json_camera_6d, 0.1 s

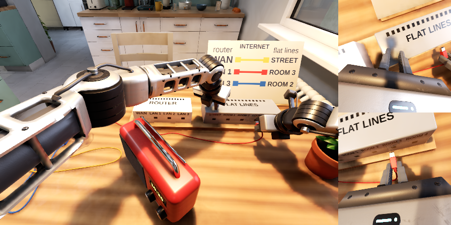R 330 57 564, 1 23 97, 100 3 -1, 14. L 167 -29 604, 29 42 86, 82 36 -45, 22. Base. Camera 1224, 0 -76 -65
{"right": {"position": [0.330, 0.057, 0.564], "rotation": [0.033, -0.973, 0.229, 0.999, 0.031, -0.013], "gripper": 0.014}, "left": {"position": [0.167, -0.029, 0.604], "rotation": [0.500, -0.833, 0.239, 0.817, 0.362, -0.448], "gripper": 0.022}, "base": [0.000, 0.000, 0.000]}

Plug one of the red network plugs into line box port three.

{"right": {"position": [0.335, 0.057, 0.573], "rotation": [0.027, -0.972, 0.232, 0.999, 0.022, -0.024], "gripper": 0.000}, "left": {"position": [0.167, -0.023, 0.609], "rotation": [0.500, -0.833, 0.237, 0.817, 0.362, -0.449], "gripper": 0.022}, "base": [0.000, 0.000, 0.000]}
